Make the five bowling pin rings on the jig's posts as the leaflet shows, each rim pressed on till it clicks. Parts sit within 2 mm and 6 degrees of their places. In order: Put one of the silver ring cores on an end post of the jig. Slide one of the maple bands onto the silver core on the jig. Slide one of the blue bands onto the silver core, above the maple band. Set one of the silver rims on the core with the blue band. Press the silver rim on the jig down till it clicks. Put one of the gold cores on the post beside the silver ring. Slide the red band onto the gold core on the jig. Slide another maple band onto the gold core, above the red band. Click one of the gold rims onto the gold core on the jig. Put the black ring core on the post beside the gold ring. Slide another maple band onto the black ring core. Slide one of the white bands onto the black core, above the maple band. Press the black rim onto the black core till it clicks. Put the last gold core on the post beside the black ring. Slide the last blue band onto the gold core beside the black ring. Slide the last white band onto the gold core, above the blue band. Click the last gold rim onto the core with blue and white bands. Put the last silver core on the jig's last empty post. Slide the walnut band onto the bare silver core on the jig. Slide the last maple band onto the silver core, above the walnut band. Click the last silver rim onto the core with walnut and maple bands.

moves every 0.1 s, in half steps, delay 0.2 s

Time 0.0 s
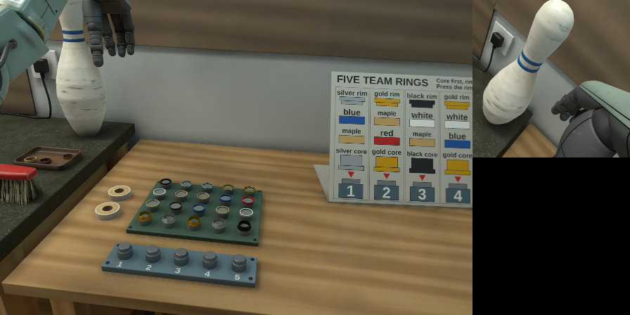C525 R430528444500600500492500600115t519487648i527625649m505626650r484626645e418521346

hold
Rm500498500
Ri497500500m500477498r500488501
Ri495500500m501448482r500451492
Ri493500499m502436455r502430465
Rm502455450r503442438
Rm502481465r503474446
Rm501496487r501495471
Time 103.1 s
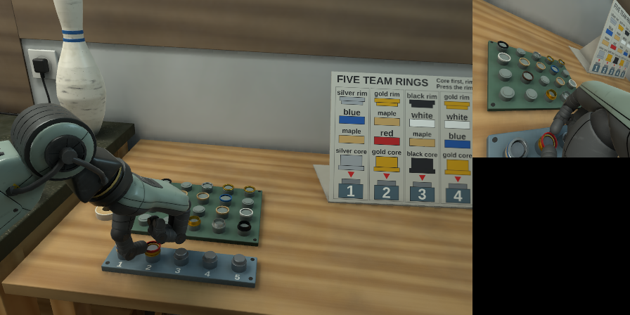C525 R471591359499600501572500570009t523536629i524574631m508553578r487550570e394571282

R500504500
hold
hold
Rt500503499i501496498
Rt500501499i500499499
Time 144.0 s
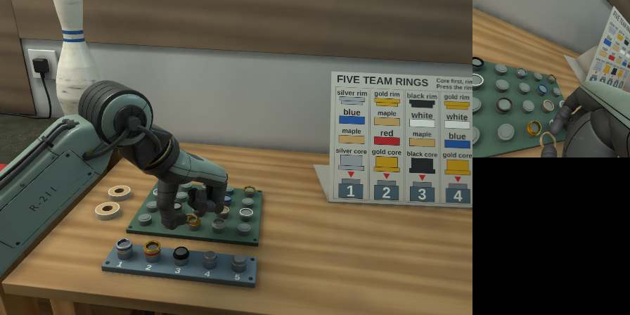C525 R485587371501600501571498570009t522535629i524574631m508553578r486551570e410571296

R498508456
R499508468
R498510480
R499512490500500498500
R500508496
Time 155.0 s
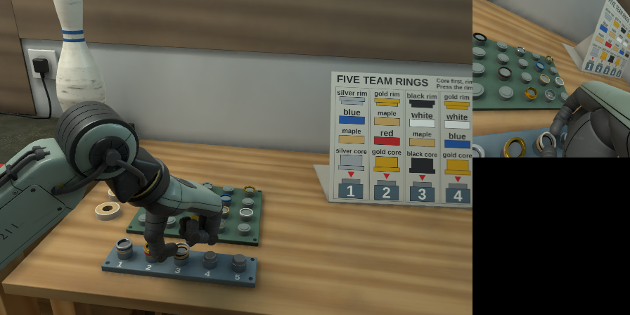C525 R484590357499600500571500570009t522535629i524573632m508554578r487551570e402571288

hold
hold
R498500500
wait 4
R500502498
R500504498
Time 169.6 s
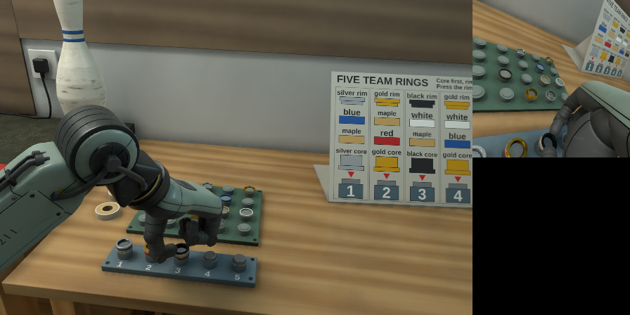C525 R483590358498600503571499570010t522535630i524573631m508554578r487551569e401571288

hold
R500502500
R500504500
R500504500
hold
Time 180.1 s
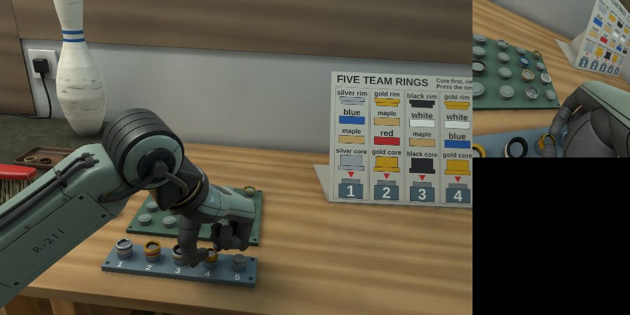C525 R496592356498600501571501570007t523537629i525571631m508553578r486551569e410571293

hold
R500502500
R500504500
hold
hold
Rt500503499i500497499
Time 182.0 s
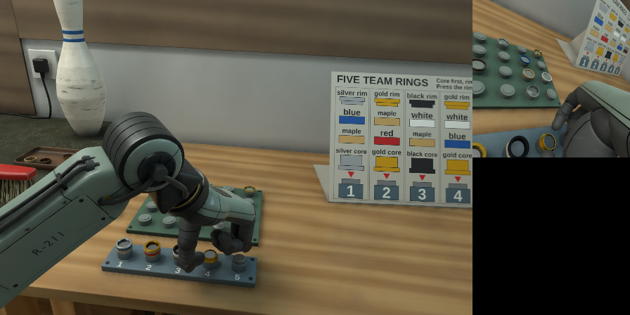C525 R496592356498600501571501570020t522529629i523583631m508552588r487549578e410571292

Rr500500501
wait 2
R500488502
R500478504
R501478514
R503484526
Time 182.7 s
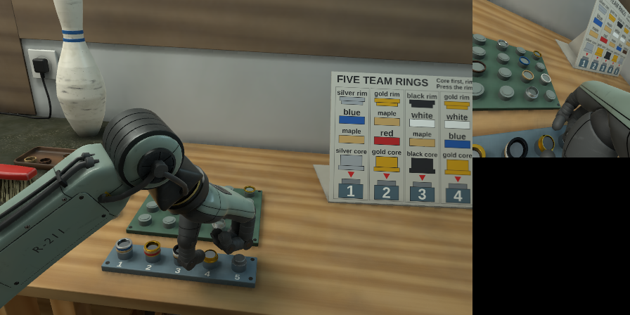C525 R496591357499600501571501570020t522529629i523583631m508552589r487548580e410571293

R506488542500500498500
R507488554
R505490566
R505494574
R506496582
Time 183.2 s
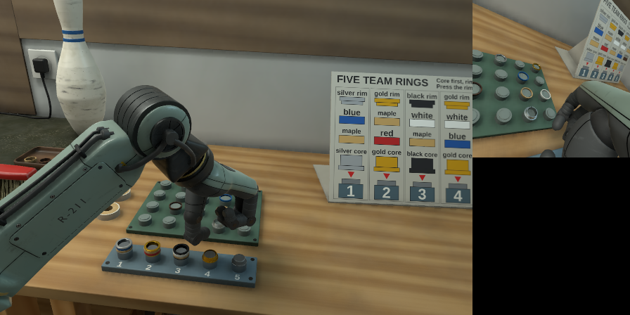C525 R497586369499600500571500570020t522529629i523583631m508552589r487548580e417569299

R507498586
R504500582
R504502576500500498500
R505504568
R504506560502500498500
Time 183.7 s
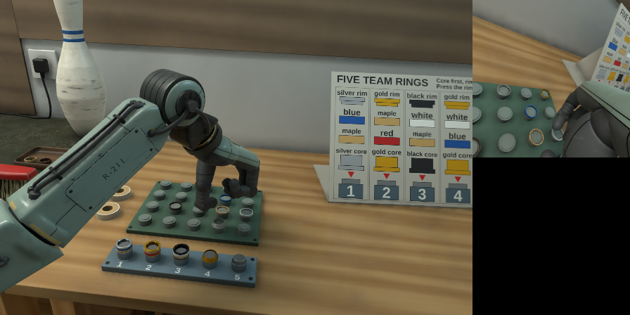C525 R499586389499600500572501570020t522529629i523583631m508552589r487548580e424566309

R502508544
R499510530
R500514516
R501516506
R500512502
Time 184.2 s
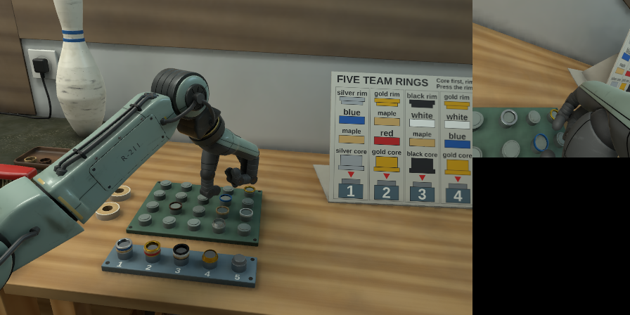C525 R500589403500600500572500570020t522529629i523583631m508552589r487548580e428563318

hold
hold
hold
R500506500
R502512500
R502516500
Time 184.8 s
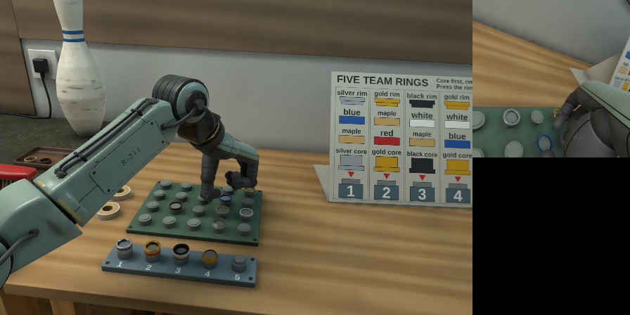C525 R500591403500600500571500570020t522529629i523583631m508552589r487548580e427563317

R502514500
R500508500
hold
hold
hold
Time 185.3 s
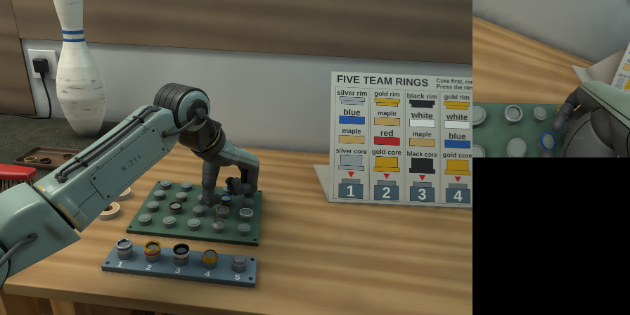C525 R500594403500600500572500570020t522529629i523583631m508552589r487548580e427564317

hold
Rt500502500i500498500
Rt500505500i501495500
Ri501495500
Ri501495500
Rt500502500i501495500
Ri500495500
Rt500502500i500495500
Rt500503500i500495500
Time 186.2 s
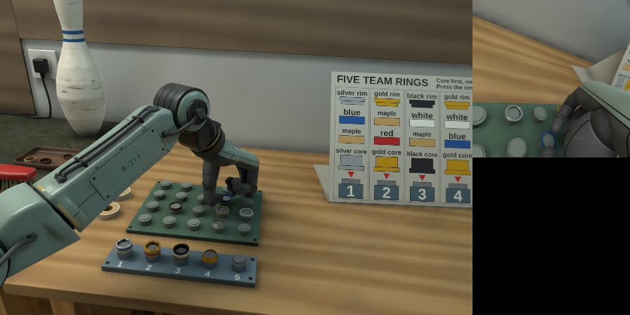C525 R500594403500600500572500570010t523535629i524575631m508552589r487548580e427564317

Rt500501499i500499499
Rt500503498i501497498m500500497r500500497
Rm500500496r500500496
Rt501504498i501495498
Rm500500496r500500497
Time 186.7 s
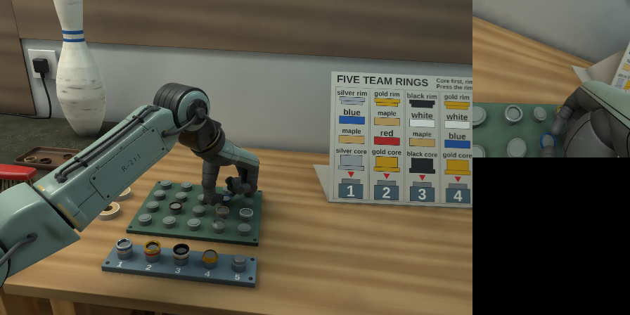C525 R500594403500600500572500570009t522535629i524573631m508553587r487549578e427564317

Rt500504498m500500496r500500497
Rm500500496r500500497
R500498500m500500496r500501497
R500488498
R500476496m500501497r500501498
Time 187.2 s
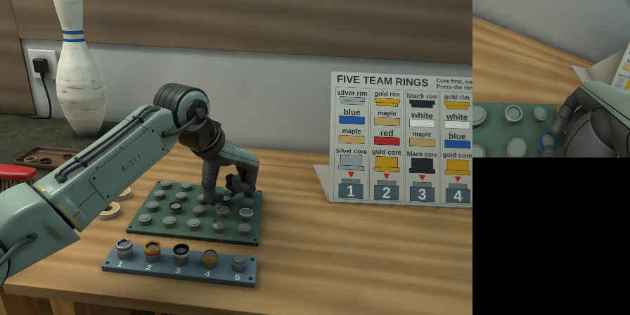C525 R500594403500600500572500570009t522535629i524574631m508553581r487549573e427564317

R499474486
R497478474r500501498
R496484460
R497488446
R493492434
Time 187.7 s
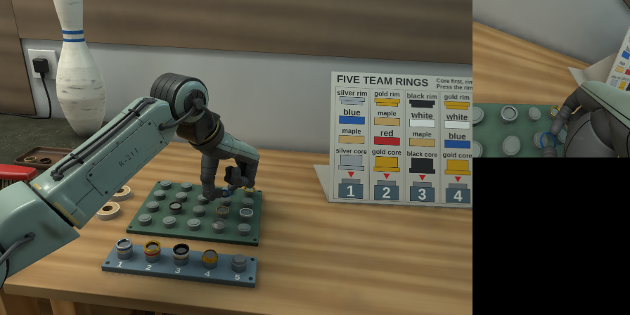C525 R500589400501600500571499570009t522535629i524574631m508554578r487550570e427564316

R493494426
R492498420
R491500414
R491502414
R494502420
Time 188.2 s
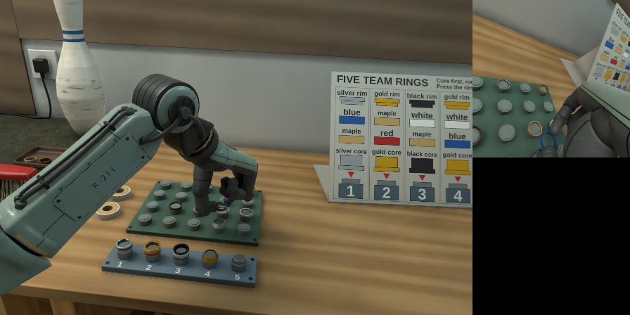C525 R498587381501600501571499570009t522535629i524574631m508554578r487551569e421568305

R495504430
R496506442
R498508456
R499510470
R498514484
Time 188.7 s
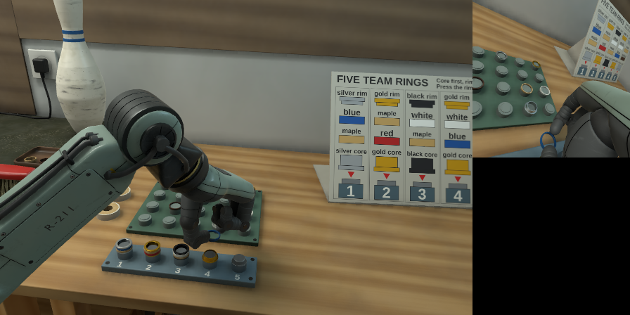C525 R496588360501600501571499570009t522535629i524574631m508554578r487551569e411571294

R499512492
R500508496
hold
hold
hold
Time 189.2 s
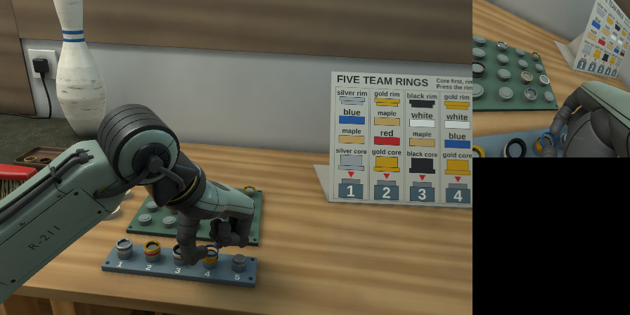C525 R496590356500600500571500570009t522535629i524574631m508554578r487551569e409571292

hold
hold
R500502500
hold
R500502498
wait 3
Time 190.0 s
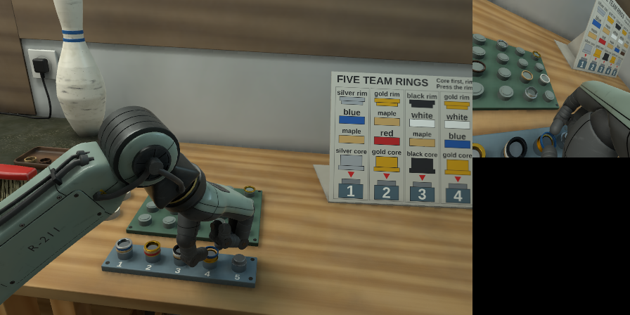C525 R496591356500600500572500570009t522535629i524574631m508554578r487551569e409571292

hold
R500502500
hold
R498504500
R500506500
R500506500
R500504500
hold
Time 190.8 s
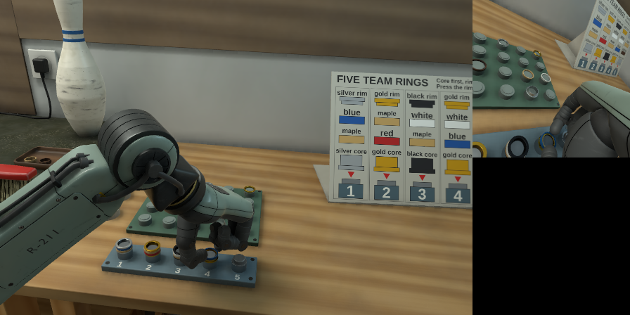C525 R495592356500600500571500570009t522535629i524574631m508554578r487551569e409571292

hold
hold
Rt501502499i501497499
Rt499500500i500499500
Rt500499500i500501500
hold
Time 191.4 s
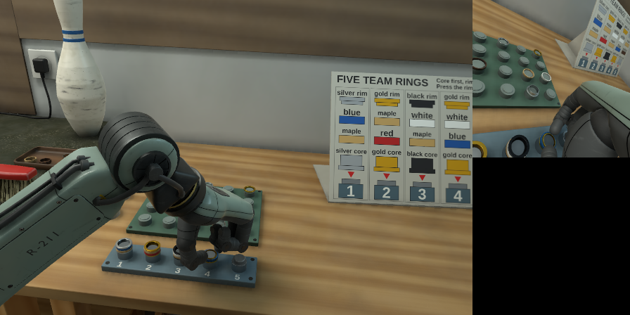C525 R495592356500600500572500570009t522535629i524574631m508554578r487551569e409571292

Rt500498500i499502500
Rt500496500i499506500m500499505r500499505
Rt500493500i499509499m500500507r500499506
Rt500496499i499507499m500500507r500498508
Rt500499500m500500506
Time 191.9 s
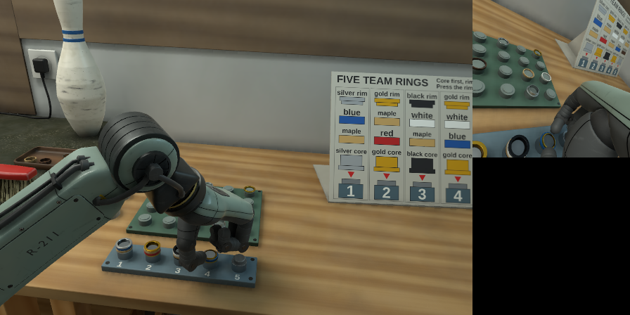C525 R495592356500600500572500570015t522532629i523578631m508553580r487550572e409571292

Rm500499505r500499504
Rr500500502
hold
hold
R500488502
R503478506
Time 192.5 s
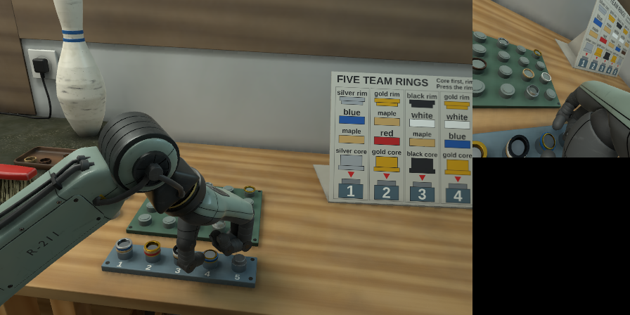C525 R495592356500600500572500570020t522529629i523583630m508552589r487548579e409571292

R508476515
R511482527
R516488539
R519492550
R524494560
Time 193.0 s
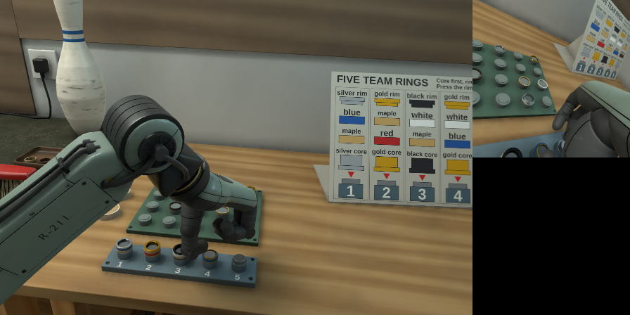C525 R497588359500600500572500570020t522529629i523583630m508552589r487548579e413570295

R531496567
R531498571
R529500569
R526502562
R521502554
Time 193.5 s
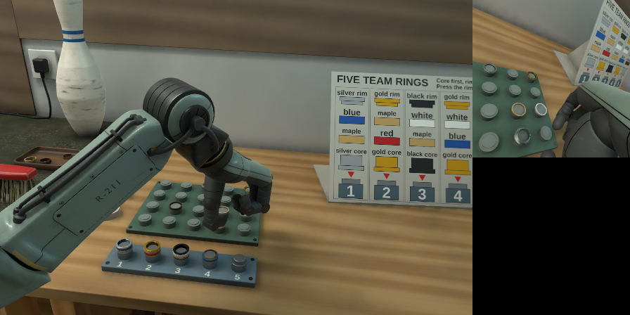C525 R505586378500600500572500570020t522529629i523583630m508552589r487548579e426566307

R518506542
R513510531
R508516515
R503518508
hold
